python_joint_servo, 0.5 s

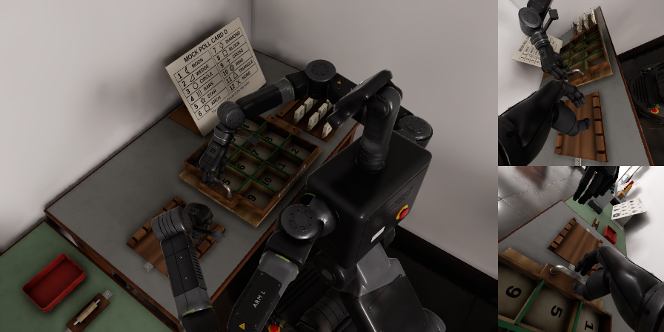R joints 97 1 -97 79 112 -51 -32, 410 179 111, 0 -1 -100, -20 98 -1, 21, tips 15 28 124, 24 65 126, 6 65 125, -10 40 62, -22 40 55. L joints 103 113 -89 134 116 -68 -38, 256 348 165, 0 0 -100, -54 84 0, 30, tips 15 -25 124, 24 -70 125, 7 -69 125, -10 -41 66, -22 -39 60. Torso joints 253. Base. Camera -261 634 1150, 48 -42 -77, -66 -75 1
right.servo_j([1.685, 0.023, -1.695, 1.377, 1.959, -0.886, -0.561])
right.gripper.move(0.021)
right.move_thumb(0.015, 0.028, 0.124)
right.move_index(0.024, 0.065, 0.126)
right.move_middle(0.006, 0.065, 0.125)
right.move_ring(-0.010, 0.040, 0.062)
right.move_little(-0.022, 0.040, 0.055)
left.servo_j([1.790, 1.964, -1.553, 2.339, 2.019, -1.191, -0.668])
left.gripper.move(0.030)
left.move_thumb(0.015, -0.025, 0.124)
left.move_index(0.024, -0.070, 0.125)
left.move_middle(0.007, -0.069, 0.125)
left.move_ring(-0.010, -0.041, 0.066)
left.move_little(-0.022, -0.039, 0.060)
torso.move(0.253)
base.move(0.000, 0.000, 0.000)

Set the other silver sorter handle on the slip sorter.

right.servo_j([1.765, 0.167, -1.660, 1.504, 1.967, -0.896, -0.473])
right.gripper.move(0.032)
right.move_thumb(0.015, 0.023, 0.124)
right.move_index(0.024, 0.070, 0.126)
right.move_middle(0.006, 0.070, 0.125)
right.move_ring(-0.010, 0.040, 0.065)
right.move_little(-0.021, 0.038, 0.059)
left.servo_j([1.790, 1.962, -1.553, 2.340, 2.018, -1.190, -0.664])
left.move_thumb(0.015, -0.024, 0.124)
left.move_middle(0.006, -0.069, 0.125)
left.move_ring(-0.010, -0.040, 0.065)
left.move_little(-0.021, -0.039, 0.060)
